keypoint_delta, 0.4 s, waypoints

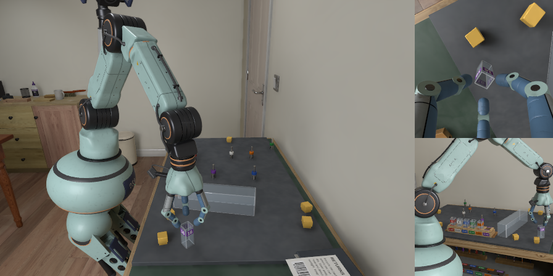R -60 429 549, 1 100 0, 78 -1 62, 40, tips 0 -28 147, 25 14 147, -24 14 147. Base. Camera 529, -1 36 93, 100 2 0

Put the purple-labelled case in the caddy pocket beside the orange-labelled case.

R500528502510500509490500492t500508500i492495500m505497500 B500500500
